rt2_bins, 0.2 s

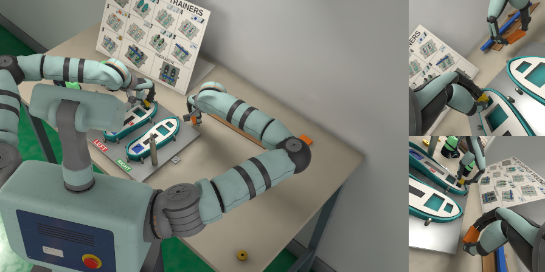R 534 -150 66, 0 0 -100, 81 59 0, 35, tips 12 15 104, 17 62 105, 3 63 105. L 563 20 65, 0 0 -100, -86 50 0, 11, tips 13 -25 104, 17 -49 105, 4 -49 105. Base. Camera -444 -414 1195, 62 15 -77, 24 -97 1

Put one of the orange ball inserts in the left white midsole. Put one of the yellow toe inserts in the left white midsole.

0 128 128 128 128 128 128 190 128 128 128 128 128 128 128 128 128 128 127 120 128 128 124 255 128 128 128 128 128 128 128 128 128 128 128 128
